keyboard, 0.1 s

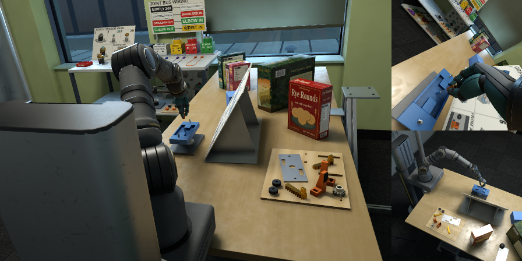R -90 443 1145, 0 100 0, 28 0 96, 4, tips 13 30 104, 18 49 105, 3 45 106. Base. Camera 586, -4 41 91, 100 9 0

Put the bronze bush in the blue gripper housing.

> x4
